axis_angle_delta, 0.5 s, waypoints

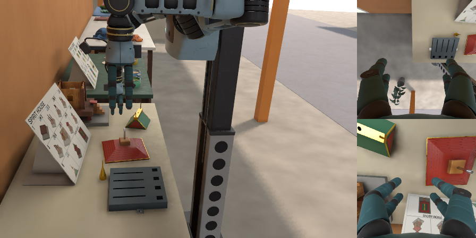R 325 -188 894, 0 -1 -100, -10 100 -1, 58, tips 19 -37 131, 19 37 131, -19 37 131, -19 -37 131. L 303 505 1216, 0 0 -100, 0 -100 0, 112, tips 19 66 131, 19 -66 131, -19 -66 131, -19 66 131. Base. Camera 305 1296 1500, -17 -90 -40, -99 16 6

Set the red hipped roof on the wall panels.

right position: -3.8 12.8 -1.4; rotation: 0.25 0.11 0.96 1.5; gripper: 5.9; thumb: 0.0 0.1 -0.1; index: 0.0 0.0 0.0; middle: 0.0 0.1 0.0; ring: 0.0 0.0 0.0
left position: 0.0 0.1 0.0; rotation: -0.16 -0.98 0.14 0.1
base: 0.0 0.0 0.0
